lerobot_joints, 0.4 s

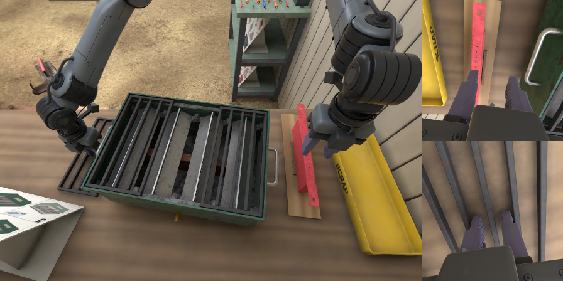R joints -8 -8 36 74 4 -62 -35, 262 -397 14, 0 0 -100, -9 -100 0, 26. L joints -21 1 -2 116 -1 -95 -2, 308 235 218, 0 0 -100, -8 -100 0, 38. Torso joints 764. Base. Camera 558 24 640, -51 -6 -86, -9 100 -1
{"right_j1.pos": -8.3, "right_j2.pos": -8.4, "right_j3.pos": 36.1, "right_j4.pos": 74.0, "right_j5.pos": 3.7, "right_j6.pos": -62.0, "right_j7.pos": -35.3, "right_grip.pos": 27, "left_j1.pos": -21.2, "left_j2.pos": 0.7, "left_j3.pos": -1.9, "left_j4.pos": 115.7, "left_j5.pos": -0.8, "left_j6.pos": -94.7, "left_j7.pos": -2.0, "left_grip.pos": 41, "t1.pos": 763.6, "forward.pos": 0.0, "left.pos": 0.0, "turn_left.pos": 0.0}

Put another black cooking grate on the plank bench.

{"right_j1.pos": -8.8, "right_j2.pos": -8.7, "right_j3.pos": 35.9, "right_j4.pos": 75.4, "right_j5.pos": 3.9, "right_j6.pos": -63.0, "right_j7.pos": -35.2, "right_grip.pos": 27, "left_j1.pos": -21.2, "left_j2.pos": 0.7, "left_j3.pos": -1.9, "left_j4.pos": 115.8, "left_j5.pos": -0.8, "left_j6.pos": -94.8, "left_j7.pos": -2.0, "left_grip.pos": 41, "t1.pos": 763.5, "forward.pos": 0.0, "left.pos": 0.0, "turn_left.pos": 0.0}
